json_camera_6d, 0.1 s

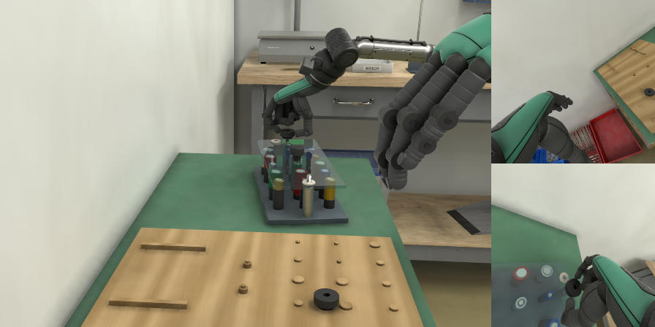R 90 -56 1224, -1 95 32, -82 -19 55, 22, tips 16 21 106, 17 73 107, 7 43 74, -10 40 66, -22 39 60. L 167 1 427, 0 95 30, 100 1 -2, 96, tips 15 12 123, 21 -106 124, 4 -106 125, -13 -107 122, -28 -104 102. Base. Camera 1227, 1 -95 -31
{"right": {"position": [0.090, -0.056, 1.224], "rotation": [-0.579, 0.254, -0.775, -0.815, -0.195, 0.546], "gripper": 0.022, "thumb": [0.016, 0.021, 0.106], "index": [0.017, 0.073, 0.107], "middle": [0.007, 0.043, 0.074], "ring": [-0.010, 0.040, 0.066], "little": [-0.022, 0.039, 0.060]}, "left": {"position": [0.167, 0.001, 0.427], "rotation": [0.020, -0.304, 0.953, 1.000, 0.009, -0.018], "gripper": 0.096, "thumb": [0.015, 0.012, 0.123], "index": [0.021, -0.106, 0.124], "middle": [0.004, -0.106, 0.125], "ring": [-0.013, -0.107, 0.122], "little": [-0.028, -0.104, 0.102]}, "base": [0.000, 0.000, 0.000]}

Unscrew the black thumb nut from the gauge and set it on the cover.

{"right": {"position": [0.090, -0.056, 1.224], "rotation": [-0.579, 0.254, -0.775, -0.815, -0.195, 0.546], "gripper": 0.018, "thumb": [0.017, 0.026, 0.106], "index": [0.017, 0.068, 0.107], "middle": [0.007, 0.044, 0.073], "ring": [-0.010, 0.040, 0.065], "little": [-0.021, 0.039, 0.059]}, "left": {"position": [0.167, 0.001, 0.427], "rotation": [0.019, -0.304, 0.953, 1.000, 0.009, -0.018], "gripper": 0.096, "thumb": [0.015, 0.012, 0.123], "index": [0.021, -0.106, 0.124], "middle": [0.004, -0.106, 0.125], "ring": [-0.013, -0.107, 0.122], "little": [-0.028, -0.104, 0.102]}, "base": [0.000, 0.000, 0.000]}
